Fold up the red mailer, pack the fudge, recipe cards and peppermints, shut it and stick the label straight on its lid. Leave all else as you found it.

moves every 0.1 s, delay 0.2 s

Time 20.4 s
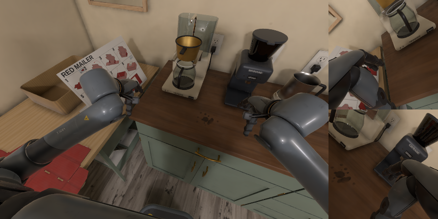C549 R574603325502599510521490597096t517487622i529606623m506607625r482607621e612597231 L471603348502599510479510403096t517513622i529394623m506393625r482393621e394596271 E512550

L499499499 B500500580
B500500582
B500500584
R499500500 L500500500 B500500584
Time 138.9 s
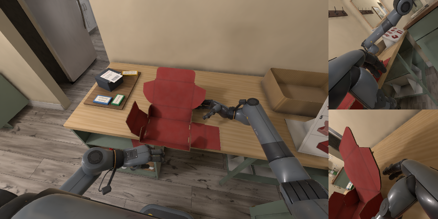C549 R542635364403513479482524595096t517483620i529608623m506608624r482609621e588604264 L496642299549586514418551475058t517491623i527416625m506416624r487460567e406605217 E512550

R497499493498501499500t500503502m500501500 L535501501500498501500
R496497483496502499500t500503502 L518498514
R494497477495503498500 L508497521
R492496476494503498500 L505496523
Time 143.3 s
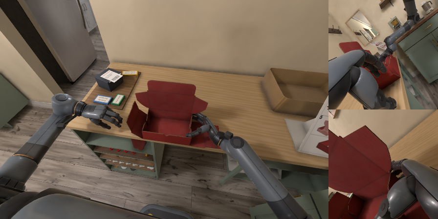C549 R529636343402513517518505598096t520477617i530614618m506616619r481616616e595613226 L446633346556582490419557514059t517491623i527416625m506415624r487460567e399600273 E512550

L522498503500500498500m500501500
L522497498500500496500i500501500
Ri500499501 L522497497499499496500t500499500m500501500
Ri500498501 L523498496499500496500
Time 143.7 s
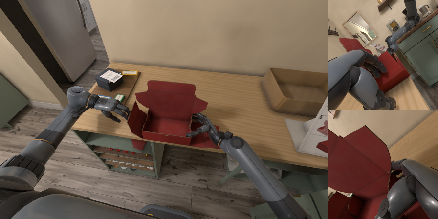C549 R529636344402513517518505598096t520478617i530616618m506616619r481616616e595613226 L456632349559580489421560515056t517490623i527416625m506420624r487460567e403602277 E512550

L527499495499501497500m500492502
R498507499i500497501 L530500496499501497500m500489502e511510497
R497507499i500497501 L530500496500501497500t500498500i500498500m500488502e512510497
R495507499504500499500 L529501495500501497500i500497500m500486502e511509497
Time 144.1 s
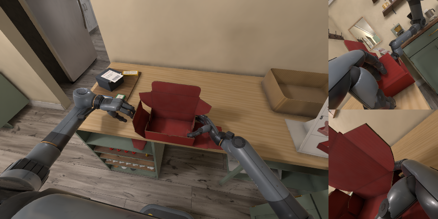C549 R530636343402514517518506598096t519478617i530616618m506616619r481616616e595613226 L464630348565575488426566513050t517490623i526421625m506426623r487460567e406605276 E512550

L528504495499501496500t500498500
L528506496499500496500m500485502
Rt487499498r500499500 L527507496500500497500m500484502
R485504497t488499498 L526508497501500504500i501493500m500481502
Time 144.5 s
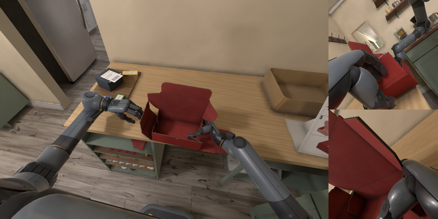C549 R533637344403514520520504598096t515480617i530615618m506616619r481617616e594613225 L473630346571569487432572512045t517488623i526424624m506427623r487460567e410609274 E512550

L524508498502500513500t500498500i501492501m500479502
R499501500500499500500t491499498r500497501 L498500501499500498500t500497500m500478503
R496499500499499501500t500498499i500496502m500499500 Li501491501m500476504
Rt510499501r500499500 Li500501500m500486501
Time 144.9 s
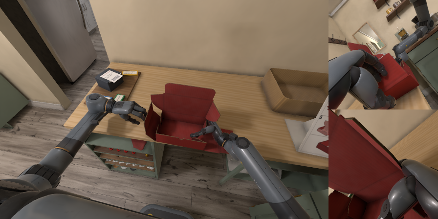C549 R534637344403514521522503598096t505479616i530616617m506616619r481617615e594614224 L475630345569571489430570513046t517487623i526422624m506427623r487460567e411609274 E512550

Rt512499501i500501500 Li500504500m500503500
Rr500501500 Lm500512499
R501500500t505500500 Lm500514499
Rt502500500 Li500501500
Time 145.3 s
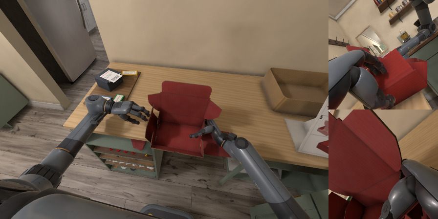C549 R533637344403513521522504598096t514478617i530614619m506616619r481615616e594613224 L474630345573567487434574512053t517485623i527420625m506409626r487460567e411609274 E512550

Lm500504499
hold
R500499500499500500500 L498499500t499502500i500499500m500499500
R501496502493499501500 L491493502500500501500
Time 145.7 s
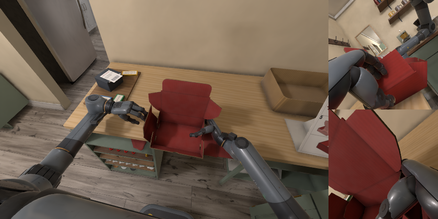C549 R534637344403513521521504598096t518479617i530615619m506616619r481616616e594613224 L474631345573567487434574512047t517485624i526421625m506421625r487460567e411609274 E512550

R501493503488499502500 L485488502501500502500t500504500i500497500m500497500
R502492503486499502500 L487485499501500507500t500506500i501494500m500494500
R503492503486499502500t499503502i499495503m500498502r500497502 L492483494501499512500m500495500
R505493503489497501500t499504503i499494503m500496503r501495503e514487511 L496482491502499515500
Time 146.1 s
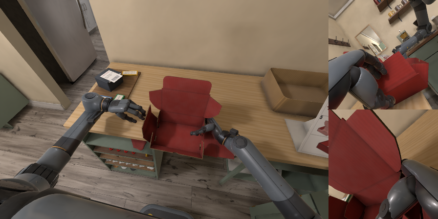C550 R534635345402514517520520596096t518479617i530615619m506616619r481616616e602608228 L469626345569571488430570512053t517488624i527419625m506418625r487460567e407607273 E512550

R508495502491495501500m500496503 L499482489503499517500
R513498503494494500500m500499500r500496502 L500482490503499517500e482485496
R516500502497492500500t500507502i500495502m500499500 L500482490503499517500e484484499
R516499502498491500500t500495497i500500501m500498501 L500482489502499517500
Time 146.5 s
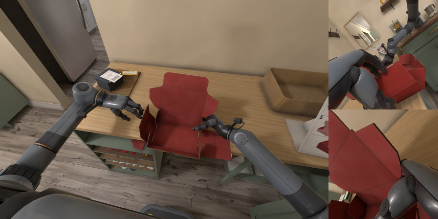C549 R538633346401515509513534593096t517482620i529609622m506612622r482611619e606603232 L468619341549587492414550513060t517491624i527415625m506415625r487460567e398600271 E512550

R516499503498491500500t500499500i500499501m500496503r500498501 L502483490502499516500
R515500507500491500500t500502501m500501500 L510486492502499514500
R515502511502491500500t500511504i500495502m500499500 L520490494502499512500
R515504517504491501500t500504501i500499500m500499500 L531494497502500510500
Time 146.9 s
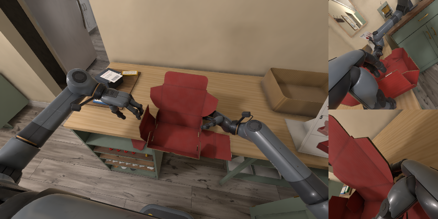C549 R544633346401514497502536593096t517481619i529608623m506610623r482609620e606602238 L468612337529596496405529513060t517491624i527415625m506415625r487460567e392592273 E512550

R515505522506491501500t500505501i500497501m500496501 L539496499501500508500
R514505524507491501500t500508502i500496501m500495501 L542497500501500507500
R512504521507492501500t500498500i500504499m500499501 L538498499501500507500e520501528
R506502512504495500500t500495499 L523498499e513502516
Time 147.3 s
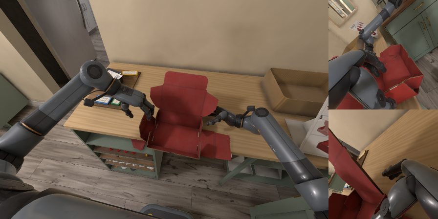C549 R551634355403514482486527595096t517491622i529601625m506607624r482608620e600602252 L484610336512599498402512513060t517491624i527415625m506415625r487460567e396589285 E512550

Rm500502500 L507499499
hold
hold
hold
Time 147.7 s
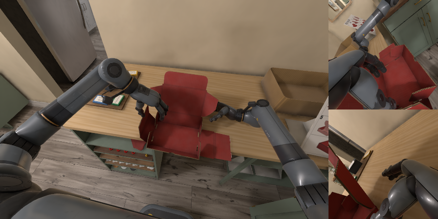C549 R553635358403514478482524595096t517486621i529605624m506608624r482608620e597601259 L490610335509600499401509513060t517491624i527415625m506415625r487460567e399589289 E512550

hold
hold
hold
L518508498501503503500
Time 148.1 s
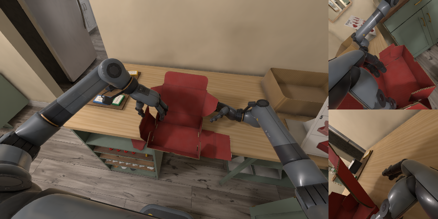C549 R553635358403514478482524595096t517486621i529605624m506608624r482608620e597601258 L490610335509600499401509513060t517491624i527415625m506415625r487460567e399589289 E512550

L537517497501505505500
L543521499501505505500
L540522500501505505500
L532525502501506503500
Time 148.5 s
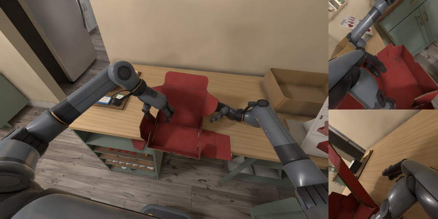C549 R553635358403515478482524595096t517486621i529605624m506608624r482608620e598601258 L500615335504600499402504518060t517492624i527415625m506415625r487460567e408591297 E512550

L524529505500505501500
L517533509500504499500
L512536513500504498500
L509536515502505499500
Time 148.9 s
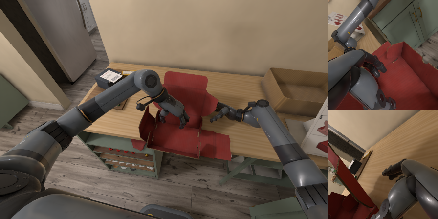C549 R553635358403514478482524595096t517486621i529605624m506608624r482608620e597601258 L514629337500600499404500527060t517492624i527415625m506415625r487460567e419594301 E512550

L507533515505505500500
L505528515505504500500e513507499
L503522515505502501500
L502514515
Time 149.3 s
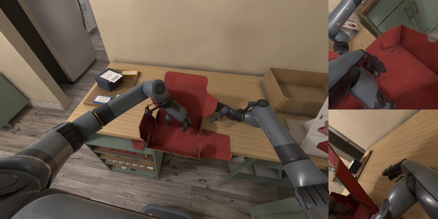C549 R553635358403514478482524595096t517486621i529605624m506608624r482608620e597601258 L517644344501600504406499534060t517492624i527415625m506415625r487460567e426598302 E512550

L502506516501499500500
L501505519501498500500
L501505521501497501500
L501505521501496501500
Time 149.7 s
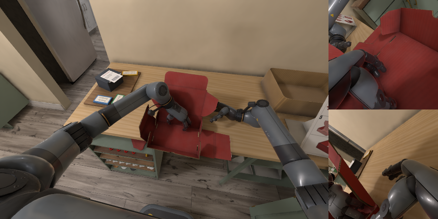C549 R553635358403514478482524595096t517486621i529605624m506608624r482608620e597601259 L519647351501600506406499534061t517492624i527414625m506415625r487460567e431597304 E512550

L501504518501496501500
L499497507i500502500
L497488494500498502500
R495500502500499500500 L496474481498492501500
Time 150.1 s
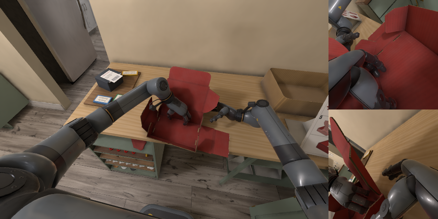C549 R553635358403514478482524595096t517486621i529605624m506608624r482608620e597601259 L519646357500600506404499530060t517492624i527414625m506415625r487460567e433596306 E512550

R490500503500498500500 L494465471496486499500t500498500
R488500503500497500500 L491464464495484495500t500499500m500501500
R489500503500497500500 L489469460497485491500e463509472
R494501502 L489474457498486489500e462511464
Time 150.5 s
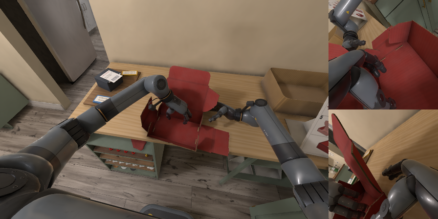C549 R550635359404514476480524595096t517486621i529605624m506608624r482608620e595601261 L517635348501600503401500516059t517491623i527415625m506415625r487460567e421596302 E512550

L490478456499487488500e464509459
L495487456500488488500
L500498456501490488500
L505508457502491488500
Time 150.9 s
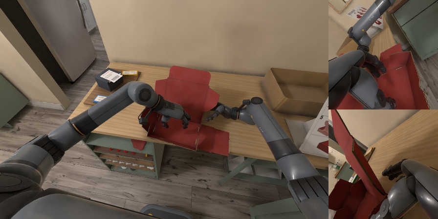C549 R549636360404514474478524595096t517486621i529605624m506608624r482608620e595601262 L513624329517598503402517494059t517491623i527415625m506416625r487460567e406600284 E512550

L508514459502491489500
L510515459502491489500
L511516459502492489500
L511518467502493490500
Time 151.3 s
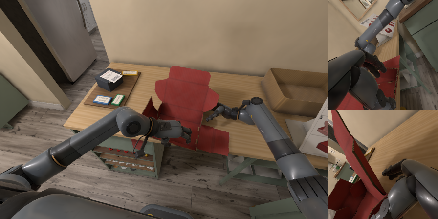C549 R549636360404514474478524595096t517486621i529605624m506608624r482608620e595601262 L516628310533594509408534481059t517491623i527415625m506416625r487460567e400605262 E512550

L511521478502494492500
L512525490501496495500
L512526499501497497500e508507497
L507516502
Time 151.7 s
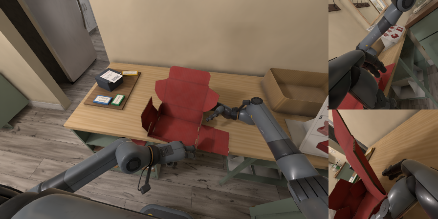C549 R549635360404514474478524595096t517486621i529605624m506608624r482608620e595601263 L521636298545588516416547472059t517491623i527415625m506416625r487460567e401608247 E512550

L502505501
hold
hold
R501500496500504500500 L496501502500505499500
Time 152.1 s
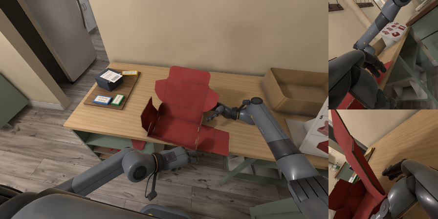C549 R548635360404514474478524595096t517486621i529605624m506608624r482608620e595601262 L524641298546587517418549471059t517491623i527415625m506416625r487460567e402609247 E512550

R502501492500508500500 L492502504499509499500
R503501491500510500500 L489502506499509499500
R502500490500509500500t500499499i500503498m500502499r500502499 L490502507500509499500
R499498487498507500500 L496501511
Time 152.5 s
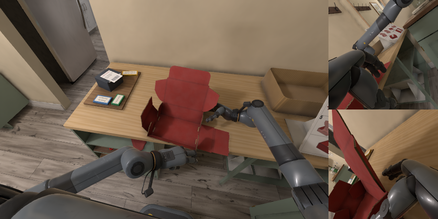C549 R549636357402515484488524596096t517486621i529605624m506608624r482608620e598604254 L521642299548587512416550479059t517491623i527415625m506416625r487460567e396602260 E512550

R495497486497504500500e512499479 L502498514e503499514
R494497485496503500500 L505497514
R493497485495503500500 L505498514499500500500
R493496485496503500500 L505498514
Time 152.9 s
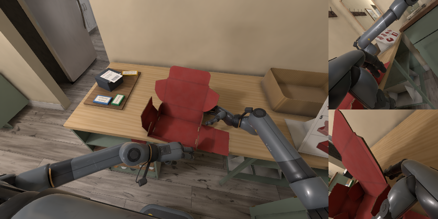C549 R548635353401515491495527596096t517485620i529605624m506610623r482610619e602604244 L520642305549587510415550483059t517491623i527415625m506416625r487460567e396600267 E512550

R493497486497503500500t500497499i501507496m500502499r500502499 L504498513
R492499488499507500500t500491496i502514492m500508495r499508495 L503499510
R492500491501511499500i502516490 L504499508
R491501492503513499500i502515489 L503499506
